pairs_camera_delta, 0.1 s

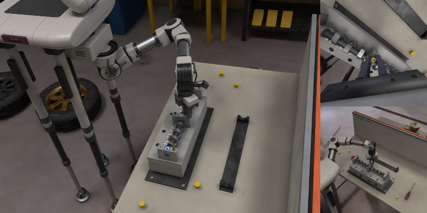R 116 31 1401, 11 73 68, 49 55 -67, 19. Base. Camera 1997, -11 -73 -68

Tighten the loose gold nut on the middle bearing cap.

position x=+0 y=+0 z=+0 rotation rx=+0.1 ry=+0.0 rz=+0.2 | base forward=+0 left=+0 turn_left=+0.0
